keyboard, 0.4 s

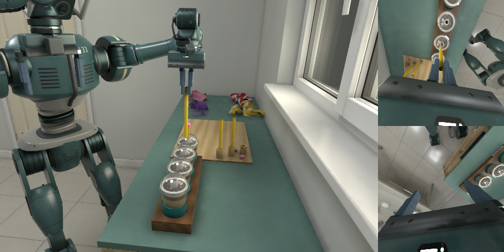R -325 139 625, 0 100 0, 70 0 72, 110. L -5 188 805, -1 100 1, -99 -1 13, 11. Base. Camera 530, 1 36 93, 100 -1 0

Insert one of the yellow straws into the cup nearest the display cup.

L> a4 f1 s4 x11
